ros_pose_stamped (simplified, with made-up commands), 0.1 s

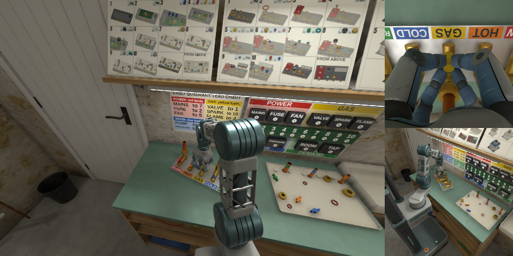R 509 218 84, 0 0 -100, 89 46 0, 12, tips 0 -16 157, 16 0 156, 0 15 157, -16 0 156. Base. Camera 25 180 736, 78 15 -61, 19 -98 0
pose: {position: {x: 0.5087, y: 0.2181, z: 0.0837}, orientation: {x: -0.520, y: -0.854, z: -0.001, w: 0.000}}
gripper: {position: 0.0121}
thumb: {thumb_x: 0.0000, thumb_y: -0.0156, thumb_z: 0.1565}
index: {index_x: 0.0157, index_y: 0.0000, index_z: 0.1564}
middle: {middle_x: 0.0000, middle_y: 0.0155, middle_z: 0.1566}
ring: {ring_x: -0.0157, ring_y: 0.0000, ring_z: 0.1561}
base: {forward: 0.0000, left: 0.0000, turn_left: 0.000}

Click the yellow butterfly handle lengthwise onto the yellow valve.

pose: {position: {x: 0.5088, y: 0.2182, z: 0.0736}, orientation: {x: -0.520, y: -0.854, z: -0.001, w: 0.000}}
gripper: {position: 0.0003}
thumb: {thumb_x: 0.0000, thumb_y: -0.0016, thumb_z: 0.1491}
index: {index_x: -0.0049, index_y: 0.0000, index_z: 0.1449}
middle: {middle_x: 0.0000, middle_y: -0.0064, middle_z: 0.1429}
ring: {ring_x: 0.0031, ring_y: 0.0000, ring_z: 0.1451}
